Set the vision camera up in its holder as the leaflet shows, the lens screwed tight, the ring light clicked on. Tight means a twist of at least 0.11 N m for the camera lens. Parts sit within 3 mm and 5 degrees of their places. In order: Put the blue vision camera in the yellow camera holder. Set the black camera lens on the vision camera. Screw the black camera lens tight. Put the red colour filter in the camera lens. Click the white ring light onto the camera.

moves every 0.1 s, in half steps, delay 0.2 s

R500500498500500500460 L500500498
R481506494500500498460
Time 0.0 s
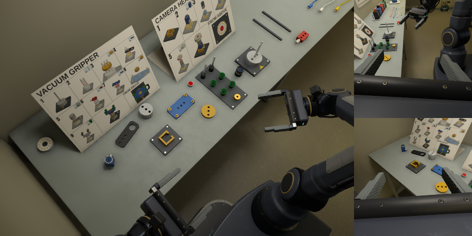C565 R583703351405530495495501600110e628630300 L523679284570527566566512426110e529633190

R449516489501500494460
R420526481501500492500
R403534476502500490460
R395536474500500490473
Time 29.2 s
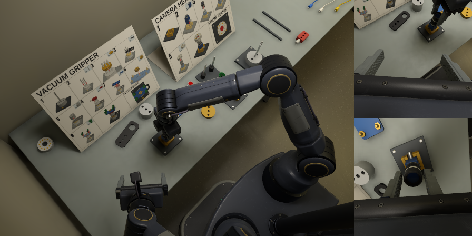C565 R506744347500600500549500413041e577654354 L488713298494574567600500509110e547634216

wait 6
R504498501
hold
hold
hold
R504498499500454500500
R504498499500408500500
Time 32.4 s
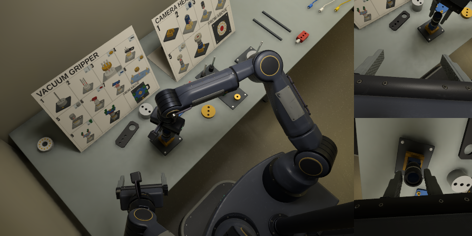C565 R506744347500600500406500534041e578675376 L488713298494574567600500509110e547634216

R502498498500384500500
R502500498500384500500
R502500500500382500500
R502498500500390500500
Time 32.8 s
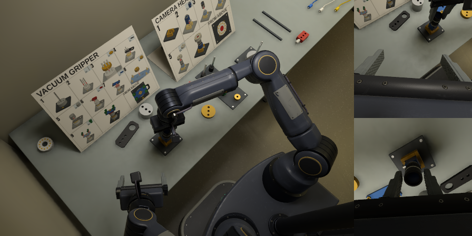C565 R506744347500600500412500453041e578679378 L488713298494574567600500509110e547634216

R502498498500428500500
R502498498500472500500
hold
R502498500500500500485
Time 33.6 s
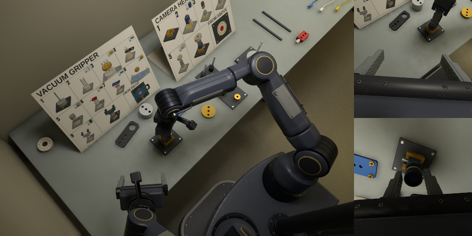C565 R506744347500600500466500406038e577683380 L488713298494574567600500509110e547634216

hold
hold
R502500500500500500490
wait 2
R502500500502522500500
R504500501502550500500
R504500501500580500500
R504500501500602500500e503488496
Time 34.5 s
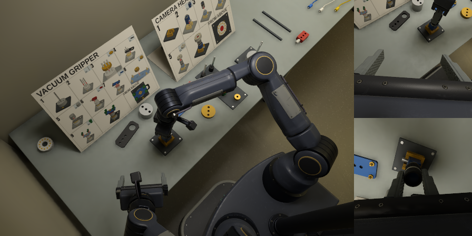C565 R506744347500600500462500408032e577682379 L488713298494574567600500509110e547634216

R502500500500614500500
R502500500502616500500
R502500500502618500500
R502500500502618502500
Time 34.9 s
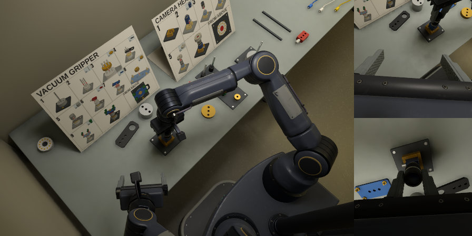C565 R506744347500600500413500450032e578680378 L488712298494574567600500509110e547634216

R502500500502618502500
R502500500502618500500
R502500500502618500500
R502500500502618500500
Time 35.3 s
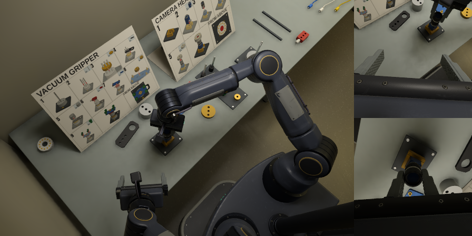C565 R506744347500600500405500530032e578675376 L488713298494574567600500509110e547634216

R502500500502616500500
R502500500502618500500
R502500500502618500500
R504500501502618500500
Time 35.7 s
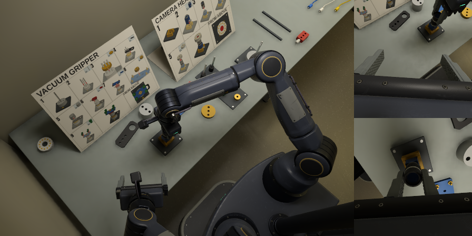C565 R506744347500600500457500590032e578670373 L488713298494574567600500509110e547634216

R504500501502618500500
R504500501502616500500
R502500500502616500500
R502500500500616500500
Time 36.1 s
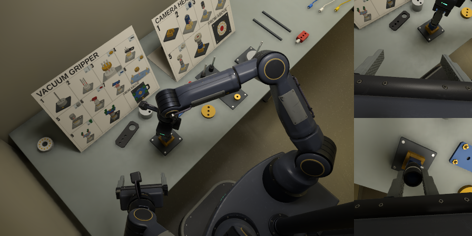C565 R506744347500600500538500593032e579665369 L488713298494574567600500509110e547634216

R502500500500618498500
R504500501500616498500
R504500501502618500500
R504500501502616500500
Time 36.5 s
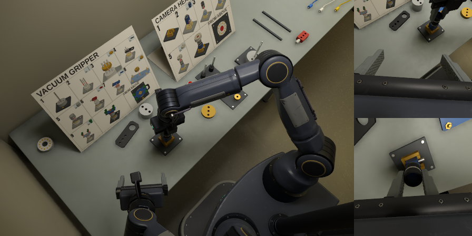C565 R506744347500600500593500536032e579661364 L488713298494574567600500509110e547634216

R502500500500616498500
R502500500500612498500
R504500501500592500500
R504500501502570500510
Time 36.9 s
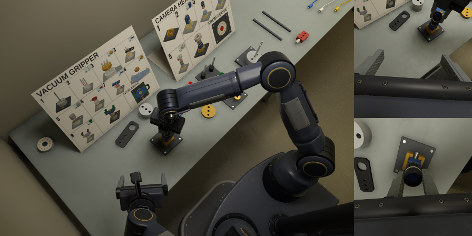C565 R506744347500600500589500455032e578657359 L488713298494574567600500509110e547634216

R504500501500538500509
hold
R502500500500502500500
hold
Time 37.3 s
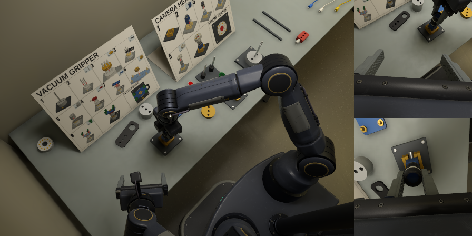C565 R506744347500600500556500417032e578654355 L488713298494574567600500509110e547634216

hold
hold
hold
R502498498500456500500
R502498498500412500500
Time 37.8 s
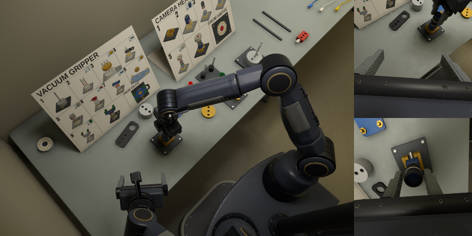C565 R506744347500600500555500416041e578654355 L488713298494574567600500509110e547634216

R504500501500388500500
R504500501500384500500
R502498500500382500500
R502498500500382500500
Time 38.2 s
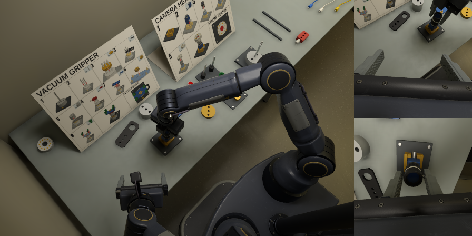C565 R506744347500600500588500452041e578657359 L488713298494574567600500509110e547634216

R502498500500380500500
R502500498500384500500
R502498498500384500500
R504500499500382500500
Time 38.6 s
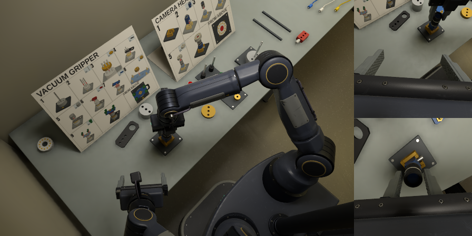C565 R506744347500600500594500534041e578661364 L488713298494574567600500509110e547634216

R504500501500382500500
R502498500500384500500
R502498500500382500500
R502500498498380500500
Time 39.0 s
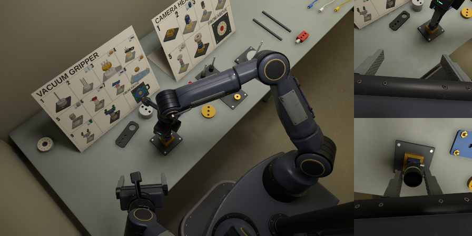C565 R506744347500600501539500592041e579665369 L488713298494574567600500509110e547634216

R502500500500380500500
R502498498500380500500
R502498498500384500500
R502498498500384500500
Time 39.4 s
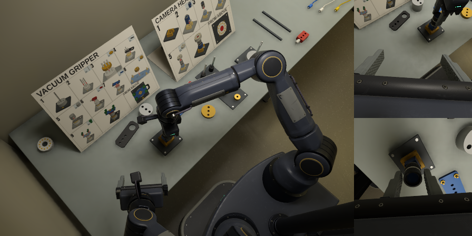C565 R506744347500600500457500590041e579670373 L488713298494574567600500509110e547634216

R502500500500380500500
R502498500500380500500
R502500500500382498500
R502500500500380500500
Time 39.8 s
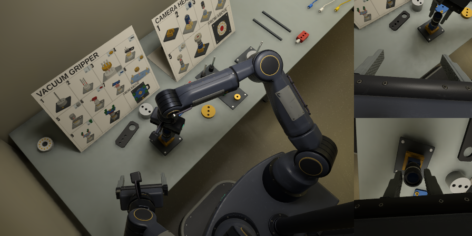C565 R506744347500600500405499530041e578675376 L488713298494574567600500509110e547634216

R502500498500380500500
R502498498500384500500
R502498500500386500500
R502498500500396500500
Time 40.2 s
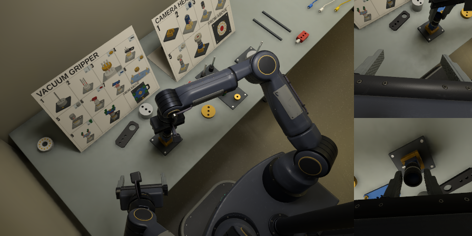C565 R506744347500600500414500449041e578680378 L488713298494574567600500509110e547634216

R502498500500430500500
R504498499
hold
R502500498500500500485
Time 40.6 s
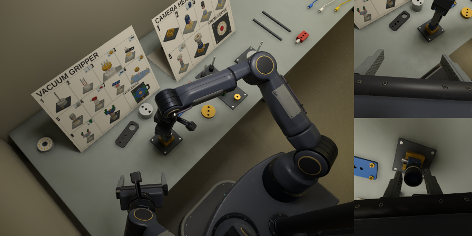C565 R506744347500600500466500406041e577683380 L488713298494574567600500509110e547634216

hold
hold
R502498500
hold
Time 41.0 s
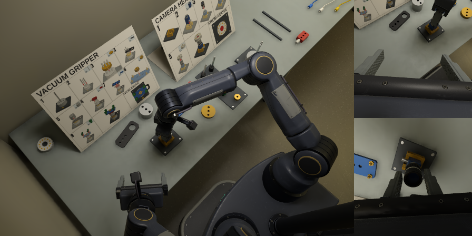C565 R506744347500600500468500405040e577683380 L488713298494574567600500509110e547634216

hold
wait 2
R502498500502524500490e498504500
R502498500502550500500
R502498500500582500500
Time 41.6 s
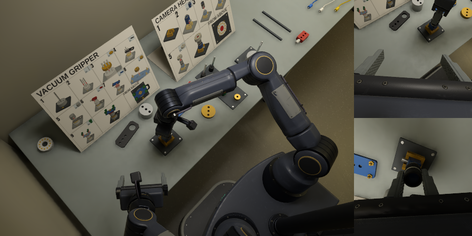C565 R506744347500600500467500406032e577683380 L488713298494574567600500509110e547634216

R502498500500602500500
R502498500502612500500
R502498500502616500500
R504498501502618502500
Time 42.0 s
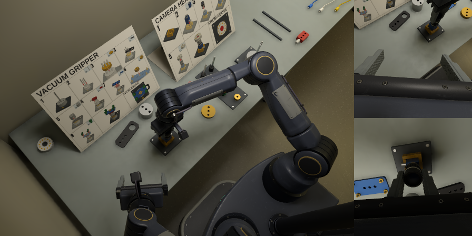C565 R506744347501600500420500441032e577681379 L488713298494574567600500509110e547634216

R504498501502618502500
R502498500502616500500
R502498500500616500500
R502498500500616500500
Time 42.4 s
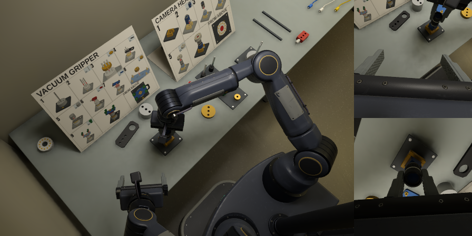C565 R506744347500600500402500520032e578676377 L488713298494574567600500509110e547634216

R502498500502616500500
R502498500502620500500
R504498501502618500500
R504498501502618500500
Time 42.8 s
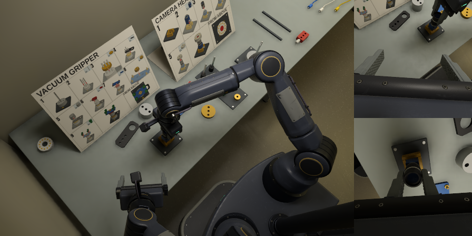C565 R506744347500600500447500585032e578672374 L488713298494574567600500509110e547634216

R502498500502618500500
R502498500502616500500
R504498501500618500500
R504498501500616500500
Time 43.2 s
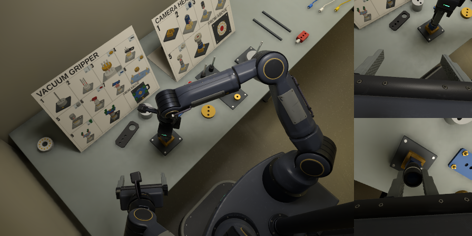C565 R506744347500600500527500596032e579667370 L488713298494574567600500509110e547634216

R502498500502618500500
R502498500502616498500
R502498500502618500500
R504498501500614500500
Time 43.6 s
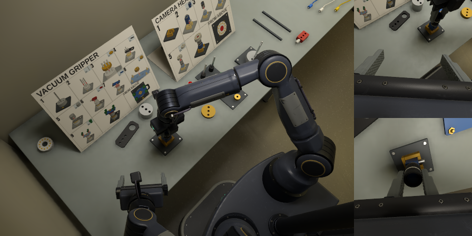C565 R506744347500600500589500545032e579662366 L488713298494574567600500509110e547634216

R504498501502618500500
R502498500502616500500
R502498500502614500500
R502498500500594500500
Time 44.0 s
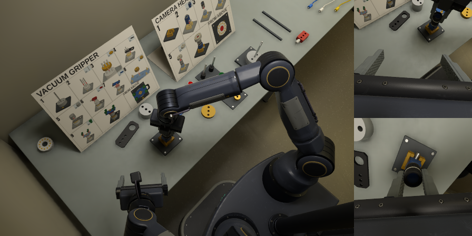C565 R506744347500600500594500466032e578658361 L488713298494574567600500509110e547634216

R502498500500570500510
R504498501500538500509
hold
hold
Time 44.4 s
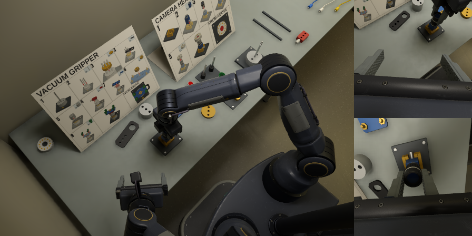C565 R506744347500600500558500419032e578655356 L488713298494574567600500509110e547634216

hold
hold
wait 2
R502500500500458500500
R502500500500414500500
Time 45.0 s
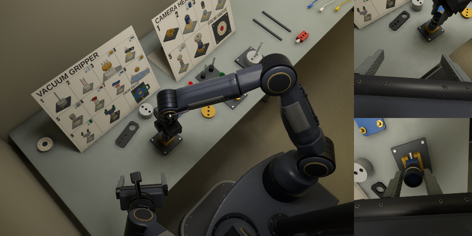C565 R506744347500600500556500417041e578655356 L488713298494574567600500509110e547634216

R502500500500386500500
R502498498500384500500
R502498498500382500500
R502498498500380500500
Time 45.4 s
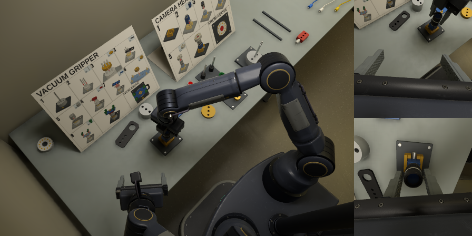C565 R506745347500600500588500453041e578657359 L488713298494574567600500509110e547634216

R502500500500380500500
R502500500500380500500
R502498500500384500500
R504498499498382500500
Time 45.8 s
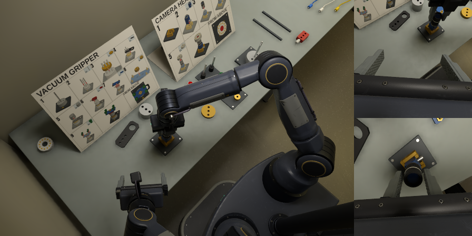C565 R506744347500600500594500534041e578661365 L488713298494574567600500509110e547634216

R502498498498384500500
R502498500500382500500
R502500500500380500500
R502500498500382500500
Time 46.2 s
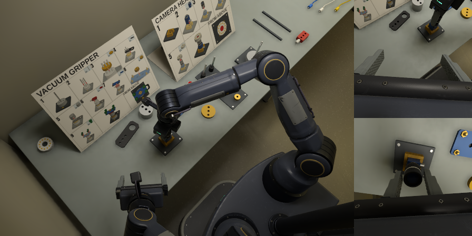C565 R506744347500600500539500592041e579666369 L488713298494574567600500509110e547634216

R502498498500380500500
R502498500500382500500
R504498501500380500500
R502500500498384500500
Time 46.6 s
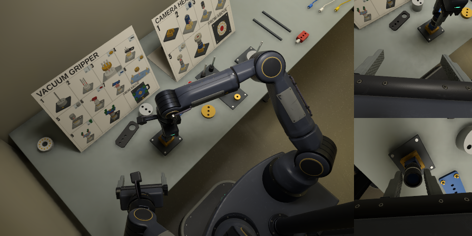C565 R506744347500600500458500591041e578671373 L488713298494574567600500509110e547634216

R502500498498380500500
R502498500500382500500
R502498498500382500500
R502498500500384500500
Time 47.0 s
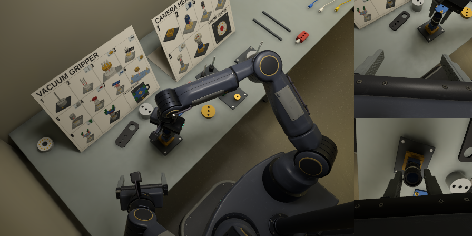C565 R506744347500600500404500529041e578676376 L488713298494574567600500509110e547634216

R502500500500382500500
R502500498500382500500
R502498498500384500500
R502498498500394500500
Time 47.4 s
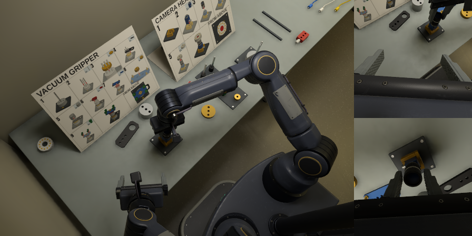C565 R506744347500600500414500449041e578680378 L488713298494574567600500509110e547634216

R502498500500434500500
hold
hold
R502500500500500500485
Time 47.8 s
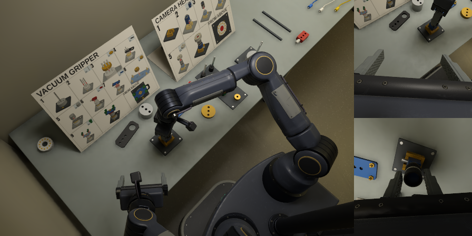C565 R506744347500600500466500406041e577683380 L488713298494574567600500509110e547634216

hold
hold
hold
hold
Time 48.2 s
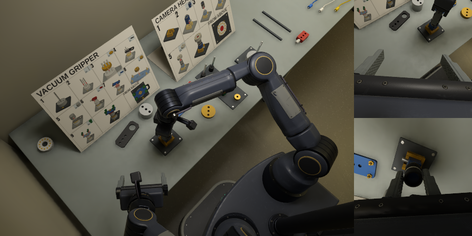C565 R506744347500600500468500405032e577683380 L488713298494574567600500509110e547634216

hold
hold
R504498499500500500490
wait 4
R502498500
hold
hold
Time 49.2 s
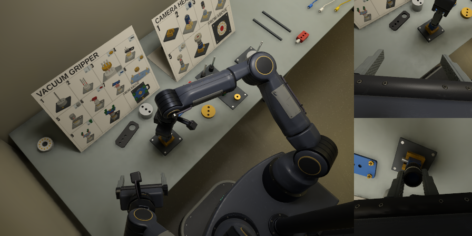C565 R506744347500600500468500405032e577683380 L488713298494574567600500509110e547634216

R502498500502524500500e500502500
R502498500502550500500
R504498501500580500500
R504498501500602500500
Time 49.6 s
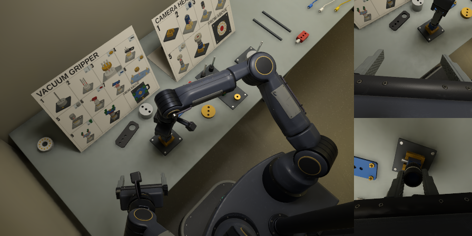C565 R506744347500600500459500409032e577684380 L488713298494574567600500509110e547634216

R502498498502614500500
R502498498502616500500
R502498500500618500500
R502498500500616502500
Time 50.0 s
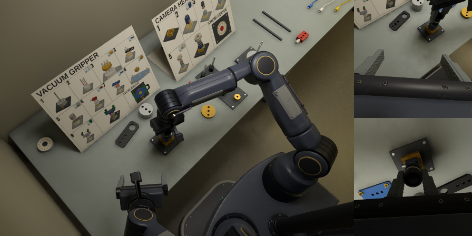C565 R506744347500600500409501458032e578680378 L488713298494574567600500509110e547634215

R502498500502616500500
R502498500502616500500
R502498500502616500500
R502498500502618502500
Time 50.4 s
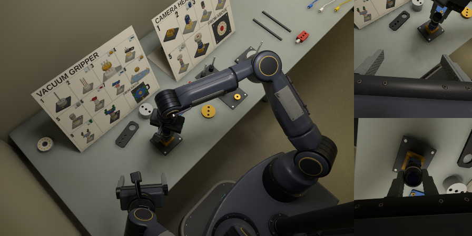C565 R506744347501600500408501538032e578675376 L488713298494574567600500509110e547634216

R502498500502620502500e502482490
R502498500502618500500
R502498500502616500500
R502500500502616500500
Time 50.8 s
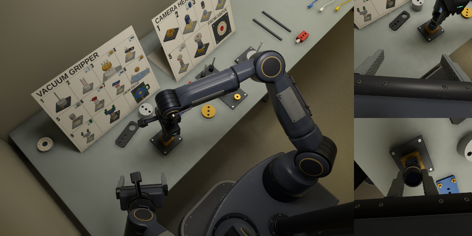C565 R506745347500600500466500594032e578671373 L488712298494574567600500509110e547634216

R504500501502616502500
R504500501502616500500
R502500502500618500500
R502498500500620500500
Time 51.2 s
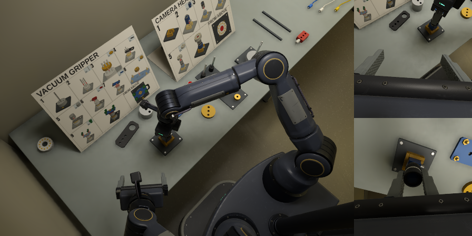C565 R506745347500600500545500589032e578667370 L488713298494574567600500509110e547634216

R502500500502618500500
R502500500502616500500
R504500501500618500500
R504500501500616500500
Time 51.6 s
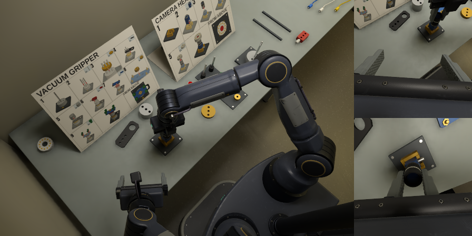C565 R506745347500600500597500526032e578662366 L488713298494574567600500509110e547634216

R504500501502618500500
R502500500502612498500
R504500501500594498500
R504500501500570500510
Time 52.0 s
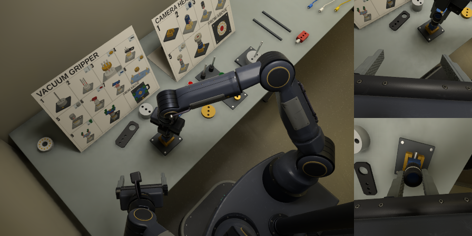C565 R506745347499600500585501448032e578658360 L488713298494574567600500509110e547634216

R504498501500538500509
R504498501500514500500
hold
hold
